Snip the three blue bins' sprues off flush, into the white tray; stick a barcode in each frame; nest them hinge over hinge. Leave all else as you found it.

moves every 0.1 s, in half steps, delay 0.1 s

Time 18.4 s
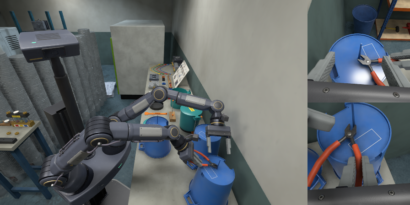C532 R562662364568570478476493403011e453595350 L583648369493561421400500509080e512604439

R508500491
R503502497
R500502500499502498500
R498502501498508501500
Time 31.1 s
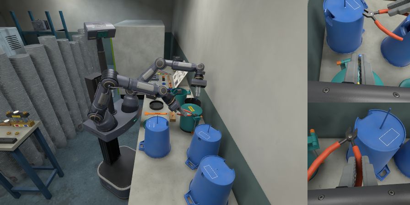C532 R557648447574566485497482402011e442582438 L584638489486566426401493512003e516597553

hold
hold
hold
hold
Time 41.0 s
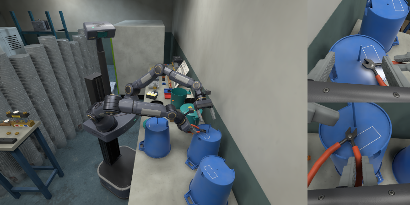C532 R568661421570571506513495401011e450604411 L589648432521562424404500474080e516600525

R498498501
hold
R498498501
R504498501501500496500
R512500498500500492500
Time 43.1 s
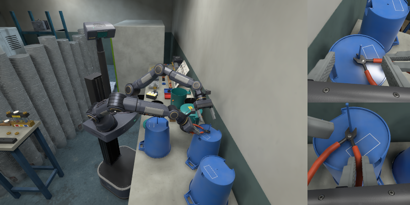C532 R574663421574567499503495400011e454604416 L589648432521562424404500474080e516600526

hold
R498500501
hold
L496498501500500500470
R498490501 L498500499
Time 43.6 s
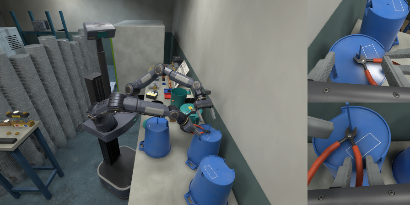C532 R574663421574568499503495400024e454604416 L589648432521562424404500474080e516600526

R496480501500500500540 L498504494
R497474503500502500540 L500510487
R493474506502504499540 L499514484
R488480514502510499540e498474528 L501514483
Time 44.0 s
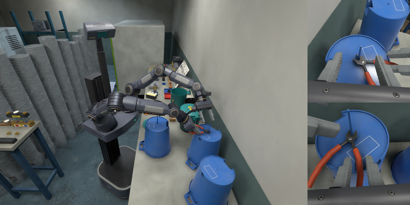C532 R573659422574568499502496400024e453603416 L589650429521562424404500474050e517602524

R480488523502516501540 L501514483
R476494530502522501540 L499514484
R473498529502524501540 L501514483498500501485
R473498529505524503540 L501516483
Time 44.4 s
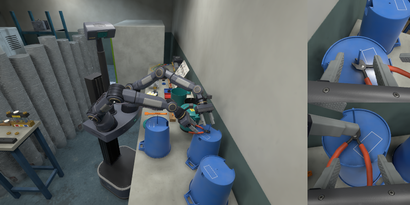C532 R569658427572568489487498401078e452594427 L590654425521562424403500474050e518606521

R476500526505520503532 L502512485500500500472
R480504518502516501500 L498508488
R484508511500510500500 L498506492
R492518507500504500500
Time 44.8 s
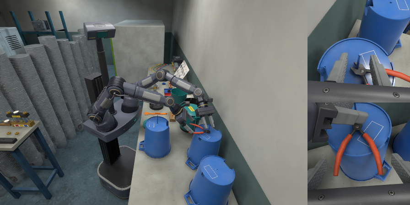C532 R565659431570569482475500403110e451590435 L590656422520562424403500474023e519608518

R497524503 L498498501500500500477
R498528501 L498498501
R498526501
R496514501
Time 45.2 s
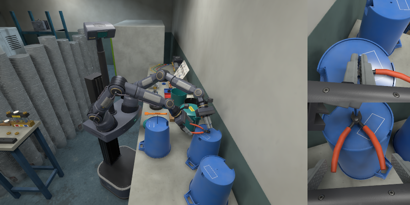C532 R565664431570569482475500403110e453590436 L590656422520562424403500474003e519608518

hold
R498498501
R498498501500500500460
R498500501500500500460
R498498501500500500460
hold
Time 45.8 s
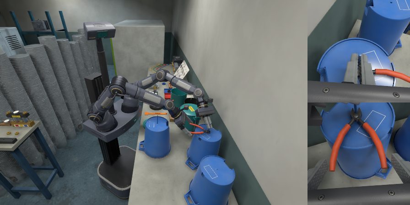C532 R565665431570570482475500403110e453591436 L590656422520562424403500474003e519608518

R496498501500500500460
R496498501500500500460
R500498500500500500490
R500498500500500500490
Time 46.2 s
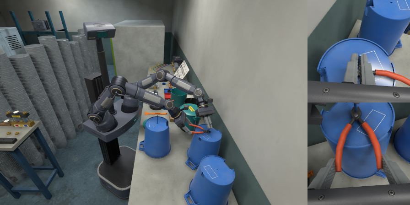C532 R564665431569570482475500403074e453591436 L591656422521562424403500474003e519608518

R500498500500500500532
hold
L494498502
hold
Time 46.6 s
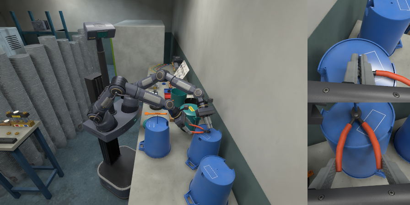C532 R564665431569570482475500403081e453591436 L591656422521561424403500474003e519608518

L496498501
hold
hold
L496496501
L496494501
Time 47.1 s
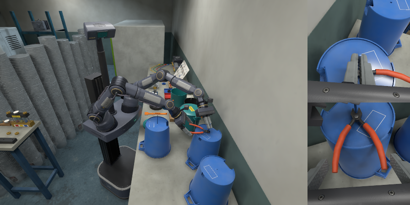C532 R565665431569570482475500403106e453591436 L590656422520562424403500474003e519608518

L498494501
L498494501
hold
hold
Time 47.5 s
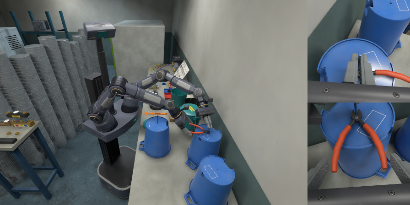C532 R565665431569570482475500403106e453591436 L590656422520562424403500474003e519608518

hold
R498486501 L496492501
R498474501 L497484503
R498466501 L497470511
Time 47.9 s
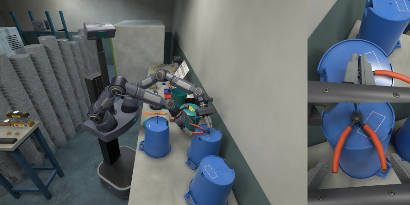C532 R565664431569570482475500403106e453591435 L590655422520562424403500474003e519608518

R498468499499500498460 L497462524500498500500
R501476496500496500460 L496464551501494502500
R505486490500492500460 L498472576502490501500
R514494483500484500500 L503486595502488501500
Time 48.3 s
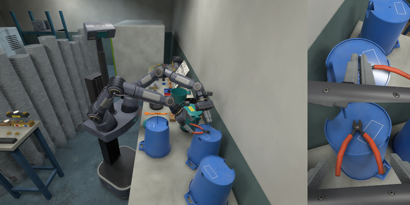C532 R566658430570570484478500402104e451591432 L590647433523562425405499470003e516600526

R520498477502478501460 L505496607505486503500
R524500468502474501460 L506498617506486505500
R524498468502474501460 L503498616506486505500
R519500473500476500500 L503500614503486503500
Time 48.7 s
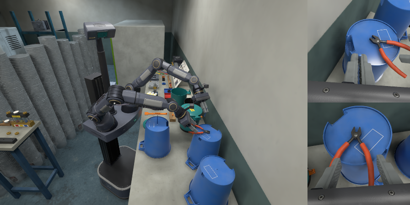C532 R571658424570571498496501400046e453600419 L591647457529565430408498460003e510591540

R513504480500480500500 L503498616505484503500
R507510488502488499500 L505498613505484503500
R502516493 L505498613505486503500
R499520498500498500500 L505498613503486503500
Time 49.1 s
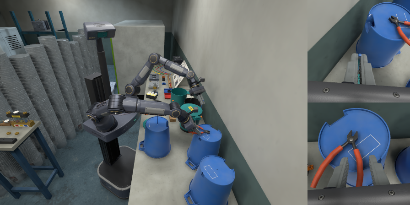C532 R573660421570571505505502400035e454606414 L593647479535567435413498450003e505586550

R498518501 L503498616503484503500
R498514501 L503498616506484505500
R496508501500500500465 L502498612506486505500
L505498613505486503500
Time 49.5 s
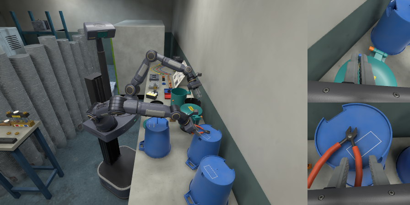C532 R573663421570571505506501400035e455608413 L594646507541571442420497440003e497582561

L505500613505484503500
L504500618503484503500
R498502501500500500500 L503500616503484503500
L503504614505484503500
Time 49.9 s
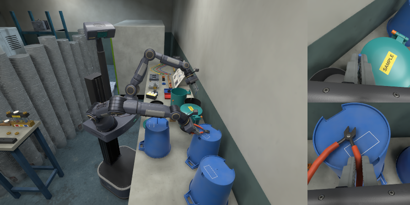C532 R573663421570571506506501400011e455608413 L595647532546573449428497431003e493581566

L502508612506484505500
L502510612506482505500
L502512612505482503500
L500512613503484503500
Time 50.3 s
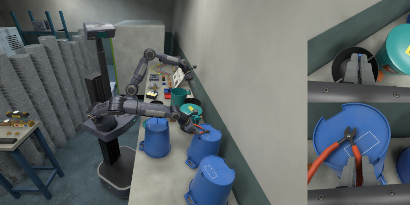C532 R573663421570571506507501400011e455608413 L596649557549576458438497422003e492582569

L499514617504482505500
R498500499 L499514615506482505500
R498496499 L500512613505482503500e516518525
R498486499 L501510616505482503500
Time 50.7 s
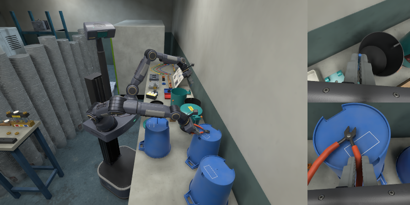C532 R573663421570571506507501400011e455608413 L596653583552579467449498414003e495585574

R496474499501502498500 L498512613505482503500
R487464498505500490500 L499512615506482505500
R476464497509498483500 L499512615506482505500
R469474495514496477500 L498516607503482503500
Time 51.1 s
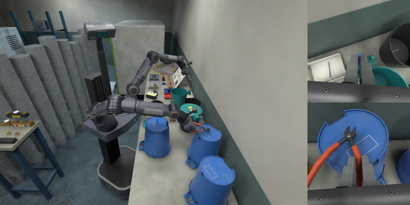C532 R571657421574566508507504400011e450605410 L596656608553582477460499408003e501591579

R463482494519496471500 L500526598503482503500
R458484494519496467500 L505546580503482503500
R455482495520494469500 L508568556503484503500
R451486496513488475500 L512588534504484505500
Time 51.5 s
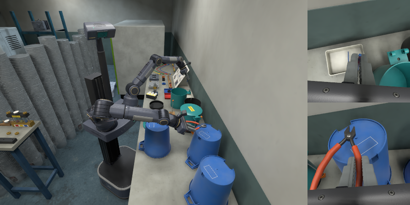C532 R563654420586547519513516402011e437608398 L598666626553584485472500404003e508601585

R444488496505482482500 L515602521504482505500
R438490495498476492500 L515606514502482506500
R432492497489470499500 L513608515502484506500
R429492498484464503500 L510606514501486504500
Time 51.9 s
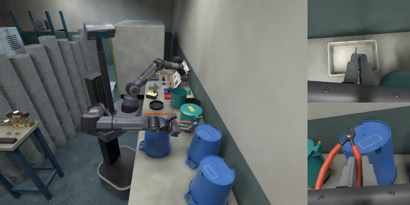C532 R550652419585541533530513406011e423621385 L601690630550587492485500401003e516612587

R427492499485464505500 L509594510501488502500
R426494497485464505500 L506584507501492502500
R427496499485464505500e468538483 L503570503
R424496498483464505500e475538485 L498556501500498500500
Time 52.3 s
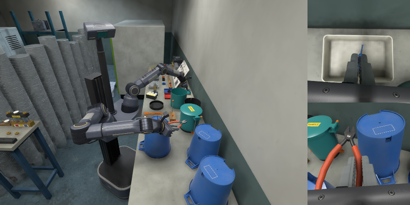C532 R535651418573548548554503416011e414629380 L603709631548587495491500400003e521623589

R424496498483464507500 L498536501
R424498496483464507500 L498520499
R425500499483464507500 L498506499502500499522
R422508504483464507500
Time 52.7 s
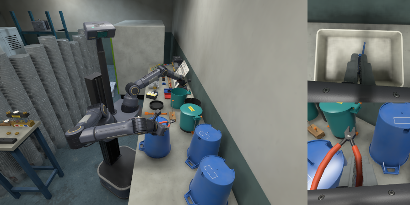C532 R519650418557558558574496433011e408632379 L603715632549587496492500400003e522626590

R422516511486464508500 L498496499500500500500
R422524519486464510500
R430528523488466510500
R447532524490474507500
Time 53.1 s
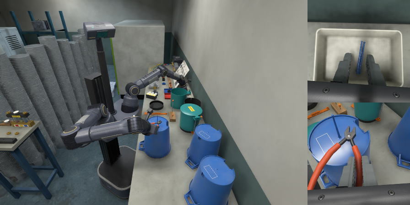C532 R503655421537567564589494454011e405633379 L603715631548587496492500400025e522626590

R466532520493482506500
R484520511497490503500
R493506504
hold
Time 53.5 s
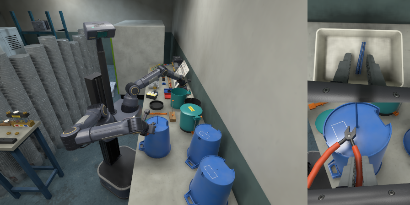C532 R499660424530570564592495462011e404634378 L603715631548587496492500400025e522626590

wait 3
R498500499
L498496499
hold
R498498499 L498498499
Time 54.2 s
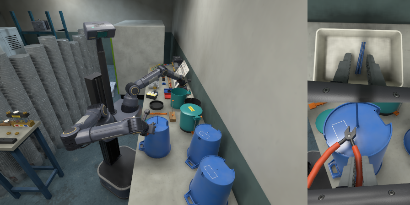C532 R499660424530570564592495462011e404634378 L603715631548587496492500400025e522626589

hold
hold
R499506502 L496488499
R502512506 L494474500
L489448499499504498500
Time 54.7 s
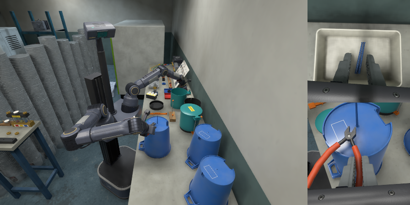C532 R500661424530570564592495462011e405635378 L603712631548587496492500400025e521624589

R499500502 L489422499501508496500
L493400496500514494500
L500390492500522492540
L503386489499528490540
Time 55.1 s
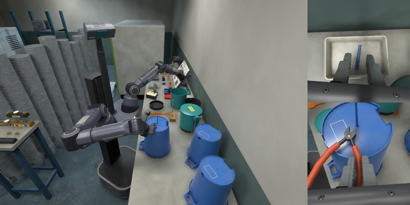C532 R500662425530570564592495462011e405635378 L602693630552585491481501402025e516613589

L503392482499530490540
L497404461497532490540
L487426437494532495540
L480448412489532499540
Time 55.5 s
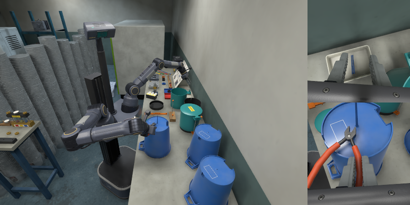C532 R500662425530570564592495462011e405635378 L602673622553582477459501409050e511606588

L474462393488534502529
L471472388486532502500
L471472388486532502500
L469470388486534502500
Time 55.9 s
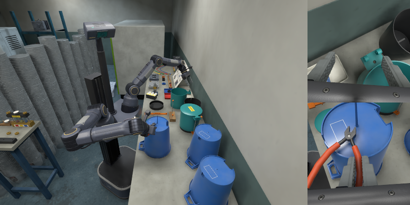C532 R500662425530570564592495462011e405635378 L596666599544579458439492421079e506598584

L468470384487534504500
L468470384489532503500
L469472390488532502500
L467470389486534502500
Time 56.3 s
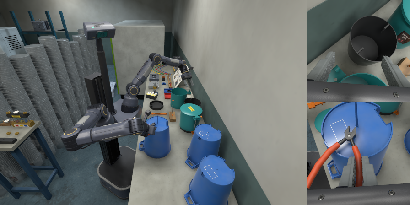C532 R500662424530570564592495462011e405635378 L590660574530575441421485440079e503593579

L467470391487534504500
L467470391487532504500
L465470389488532502500
L460474393490530501500
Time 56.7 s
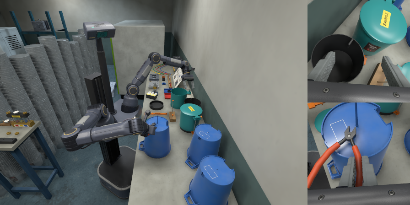C532 R500662424530570564592495462011e405635378 L584654550513569429410479463079e503590575

L453476397492528500500
L442482403497524497500
L433488407500520494500
L428492411502516493500
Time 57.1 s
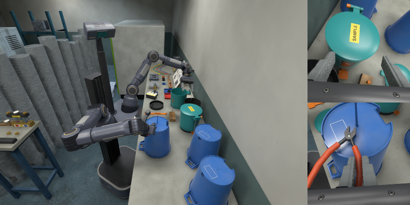C532 R500662424530570564592495462011e405635378 L572650528501567426404480481079e497585571

L427494417502514493500
R498498501 L424492414504516493500
L427492415504516493500
L426492412502516493500
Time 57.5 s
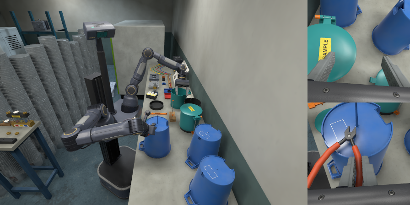C532 R500662424530570564592495462011e405635378 L558649511497569428402485490079e490580569

L426494413504516493500
L427494417505516494500
L427494417503516495500
L427494415502516493500
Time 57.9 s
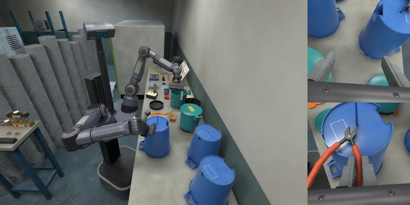C532 R500662424530570564592495462011e405635378 L543648492492571431401490501079e484577568

L427494417504516493500
L429492417504516493500
L429492415502516493500
L427494415502514493500
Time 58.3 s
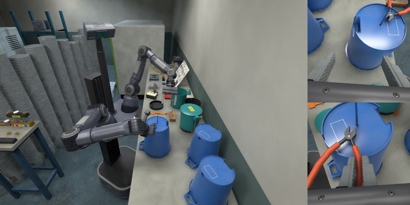C532 R500662424530570564592495462011e405635378 L526647470487574434401495515079e484576564

L428494419502514493500
L437494429502514493500e522506470
L452494443503512495500
L471496467
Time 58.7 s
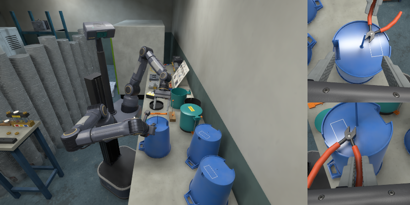C532 R500662424530570564592495462011e405635378 L513646456484576437403499524079e486576559

L485498484499502498500
L495498497
hold
hold
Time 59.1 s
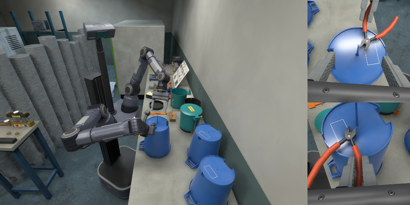C532 R500662424530570564592495462011e405635378 L511646452484577438403500525079e488577556

hold
hold
R499498504 L499498504
L500500506
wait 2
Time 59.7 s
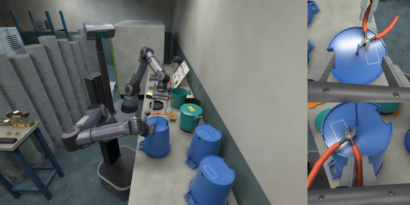C532 R500662424530570564592495462011e405635378 L511646452484577438403500525079e488577556

hold
R506498507502502499500
R512498513503504497500
R516498518503504497500
R516498520503504495500
